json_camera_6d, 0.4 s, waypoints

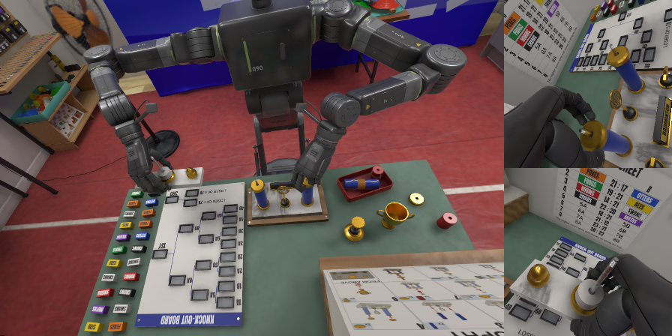R -246 30 694, 46 52 72, 0 81 -58, 50, tips 15 14 124, 21 79 126, 4 79 126, -12 79 122, -28 78 110. L 162 34 697, 18 58 80, 70 -65 31, 42, tips 14 -16 125, 24 -73 125, 6 -74 125, -11 -42 56, -22 -42 51. Base. Camera 1641, -18 -58 -80
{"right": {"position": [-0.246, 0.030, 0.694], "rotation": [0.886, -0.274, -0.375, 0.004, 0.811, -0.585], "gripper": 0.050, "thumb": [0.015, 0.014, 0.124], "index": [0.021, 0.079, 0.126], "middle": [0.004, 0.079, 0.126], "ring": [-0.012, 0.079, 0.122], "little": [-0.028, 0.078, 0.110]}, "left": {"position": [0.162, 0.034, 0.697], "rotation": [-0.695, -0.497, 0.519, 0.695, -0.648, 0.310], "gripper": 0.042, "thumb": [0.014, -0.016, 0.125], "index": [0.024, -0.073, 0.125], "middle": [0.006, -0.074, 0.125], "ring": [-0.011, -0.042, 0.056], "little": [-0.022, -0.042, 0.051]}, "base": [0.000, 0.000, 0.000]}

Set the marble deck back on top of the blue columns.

{"right": {"position": [-0.247, 0.029, 0.693], "rotation": [0.885, -0.275, -0.375, 0.004, 0.811, -0.585], "gripper": 0.035, "thumb": [0.016, 0.057, 0.110], "index": [0.020, 0.056, 0.121], "middle": [0.005, 0.067, 0.123], "ring": [-0.012, 0.073, 0.121], "little": [-0.028, 0.076, 0.110]}, "left": {"position": [0.162, 0.034, 0.697], "rotation": [-0.695, -0.497, 0.519, 0.696, -0.647, 0.312], "gripper": 0.058, "thumb": [0.015, -0.010, 0.125], "index": [0.024, -0.083, 0.125], "middle": [0.006, -0.083, 0.125], "ring": [-0.010, -0.040, 0.062], "little": [-0.021, -0.039, 0.058]}, "base": [0.000, 0.000, 0.000]}
